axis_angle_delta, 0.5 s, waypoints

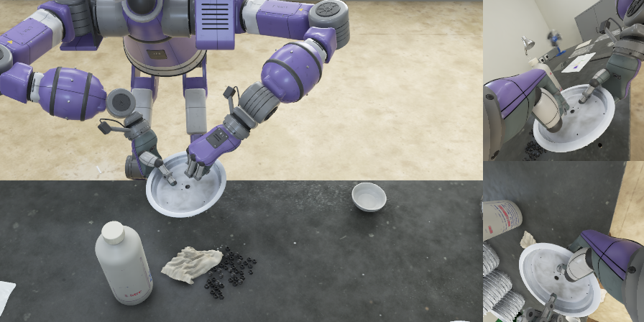R 535 93 101, 62 78 -10, 7 -18 -98, 0, tips 19 46 121, 21 59 126, 4 55 124, -12 52 121. L 544 144 144, 10 -32 -94, -65 70 -31, 0, tips 21 -44 80, 18 -47 124, 6 -44 74, -10 -40 67. Camera 1236 244 1003, -65 1 -76, 0 100 1

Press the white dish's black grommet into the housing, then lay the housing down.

right position: -0.1 0.0 0.0; rotation: 0.89 0.21 -0.41 0.1; thumb: 0.4 4.0 -3.0; index: -0.3 -3.5 -2.0; middle: 0.1 -1.2 -0.7; ring: 0.1 -0.3 -0.1
left position: -0.4 1.7 2.5; rotation: -0.05 -0.74 0.67 0.3; thumb: 0.1 -0.1 0.0; index: 0.0 0.0 0.0; middle: 0.0 0.0 0.0; ring: 0.0 0.0 0.1
